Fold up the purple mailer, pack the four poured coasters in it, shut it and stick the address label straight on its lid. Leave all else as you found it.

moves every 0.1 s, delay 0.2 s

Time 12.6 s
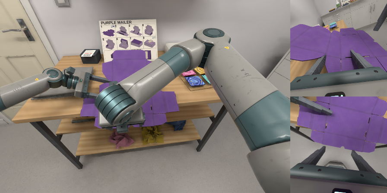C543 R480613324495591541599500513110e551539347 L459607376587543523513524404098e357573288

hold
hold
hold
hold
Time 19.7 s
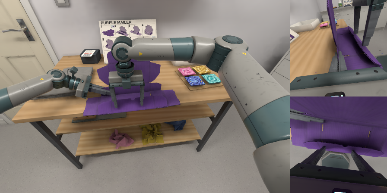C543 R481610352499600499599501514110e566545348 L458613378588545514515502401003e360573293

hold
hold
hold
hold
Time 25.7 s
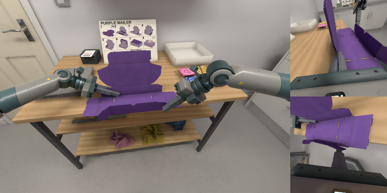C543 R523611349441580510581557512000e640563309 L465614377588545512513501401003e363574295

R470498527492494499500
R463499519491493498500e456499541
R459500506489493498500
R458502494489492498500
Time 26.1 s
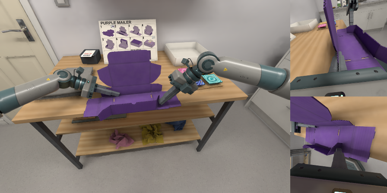C543 R516610359442582499581558512000e630564320 L465613377588545512513501401003e363574295

R464502484490493498500
R472503479491494499500
R483502482494496499500
R491501492498498500500
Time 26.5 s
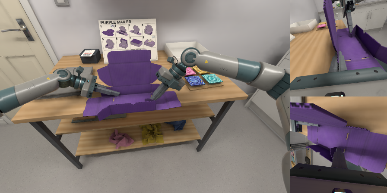C543 R505611356444582485581557512000e619564329 L465613376589545511512501401003e363574295

R491497512505503501500
R489492530512508502500
R490483539517513503500
R495473539519514503500
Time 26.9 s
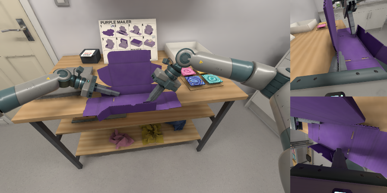C543 R502611357444582488581557512000e616564331 L465613376589545511512501401003e363574295

R511467534516512503500e513483492
R528464530512508502500e522482486 Le502502501
R546471529504503501500e526488482
R556480530498498500500e522493484
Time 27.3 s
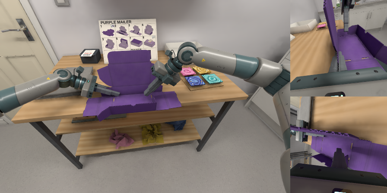C543 R503603369442581509581557511000e620560329 L465613376589545511512501401003e363574295

R557487535493495499500
R549493540490493499500
R530498548488491498500
R509505551487491498500
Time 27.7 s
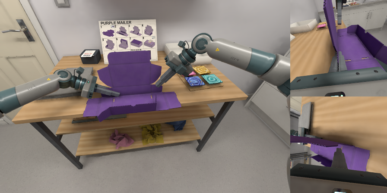C543 R520598379442581504581557511000e625558325 L465614376589545511512501401003e363575295

R492520536490493498500
R484535515
R487539492501500499500
R493533477507504500500
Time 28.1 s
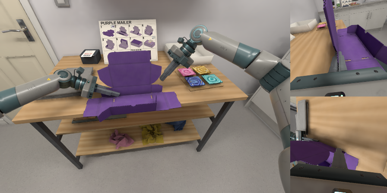C543 R521602391443582489581558511000e613560333 L465614376589545511512500401003e363574295

R497521468512508501500e539509474
R498511463515511502500
R492505462517512503500
R485503463518512503500
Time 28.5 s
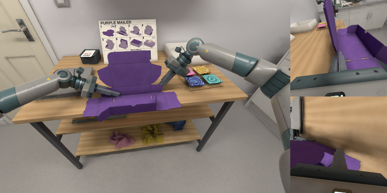C543 R519610384443582501582557511000e621563327 L465613376589545511512501401003e363574295

R474501467517511504500
R466501474515510503500
R461499485513509503500
R459500495511507503500
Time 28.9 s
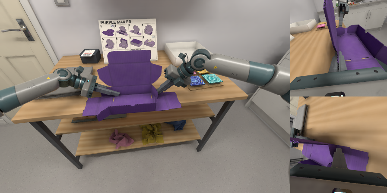C543 R514611375443578524582556511000e628563322 L465613376589545510511501401003e363574296

R463500505509506503500
R469500511507504502500
R479500511
R489499504
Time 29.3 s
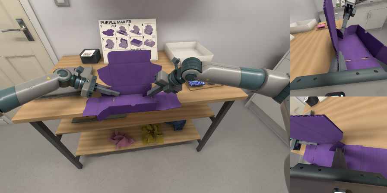C543 R502611375443574536581557511000e622566326 L465613376588545511512500401003e363574295

R495496486497498500500
R499490469493496499500
R501479460489493499500
R503469462487491498500e503473500
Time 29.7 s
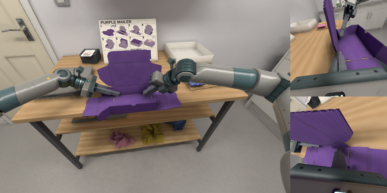C543 R499611373443574535581557511000e620566328 L465613376588545511512500401003e363574295

R514462473486489498500
R527459484485489498500
R544465492485490498500
R556474495487491498500
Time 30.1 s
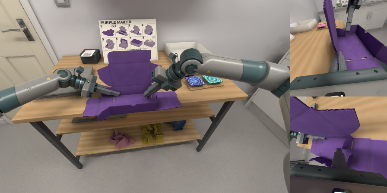C543 R503602363442579519581557511000e623559327 L465613376588545511512500401003e363574295

R563488494489493498500
R566500493491496497500
R567512492493498496500
R566519492495500496500e533503465
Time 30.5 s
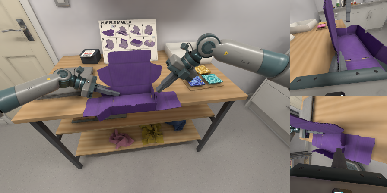C543 R520596362443582504582557510000e632556319 L465613376588545511512500401003e363574295

R566523492495501495500
R566525492496501495500
R566524491496501495500
R562523492496501495500
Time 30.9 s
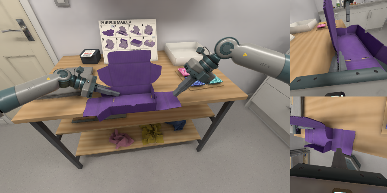C543 R541602360446584500584554507000e642558307 L465613376588545511512500401003e363574295

R546517493
R527510496
hold
hold
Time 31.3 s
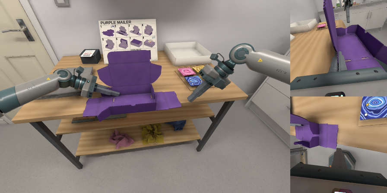C543 R556608358449586498586551505000e649559298 L465613376588545511512500401003e363574295

hold
hold
hold
hold
R498499499
